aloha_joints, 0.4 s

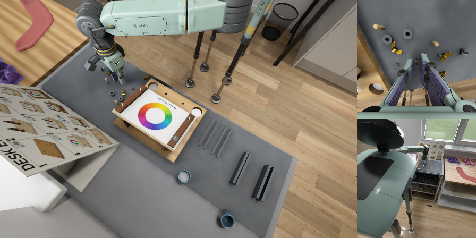R joints -26 105 98 85 75 84 -45, 782 -157 825, 0 0 -100, -21 -98 0, 16. Torso joints 593. Base. Camera 990 241 1375, -34 -18 -92, -57 82 5
[-0.458, 1.832, 1.706, 1.478, 1.302, 1.464, -0.778, 0.13, 0.593, 0.000, 0.000, 0.000]

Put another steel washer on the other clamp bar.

[-0.536, 1.916, 1.668, 1.468, 1.284, 1.466, -0.932, 0.11, 0.593, 0.000, 0.000, 0.000]
